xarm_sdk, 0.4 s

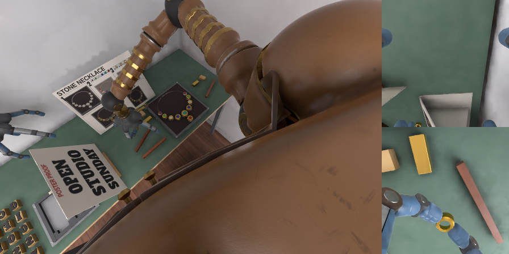R 531 16 47, 0 0 -100, -69 73 0, 18, tips 0 -19 162, 127 0 172, 0 19 161, -126 0 172. L 738 419 168, 2 -21 -98, 68 72 -14, 190, tips 0 105 179, 105 0 179, 0 -105 179, -105 0 179. Base. Camera 85 -33 813, 31 -25 -92, -61 -79 0
right.set_servo_cartesian([531.0, 16.2, 47.1, -179.9, 0.3, -136.5])
right.set_gripper_position(80)
right.move_thumb(0.0, -19.4, 161.6)
right.move_index(126.6, 0.1, 171.9)
right.move_middle(0.4, 18.5, 161.4)
right.move_ring(-125.6, 0.1, 171.5)
left.set_servo_cartesian([737.6, 418.5, 167.8, -172.1, 8.9, 137.7])
left.set_gripper_position(828)
left.move_thumb(0.0, 105.0, 179.0)
left.move_index(104.9, 0.0, 178.8)
left.move_middle(0.0, -104.9, 178.8)
left.move_ring(-104.9, 0.0, 178.8)
base.move(0.0, 0.0, 0.0)

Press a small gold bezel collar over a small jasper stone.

right.set_servo_cartesian([533.5, -18.9, 67.7, -180.0, 0.0, -152.0])
right.set_gripper_position(15)
right.move_thumb(0.0, -11.8, 156.8)
right.move_index(118.2, 0.1, 176.1)
right.move_middle(0.4, 7.7, 154.6)
right.move_ring(-116.2, 0.1, 176.7)
left.set_servo_cartesian([737.3, 418.1, 167.4, -172.2, 8.9, 137.7])
left.set_gripper_position(827)
left.move_thumb(0.0, 105.1, 179.0)
left.move_index(104.8, 0.0, 179.3)
left.move_middle(0.0, -104.8, 179.3)
left.move_ring(-104.8, 0.0, 179.3)
base.move(-0.1, 0.2, 0.0)
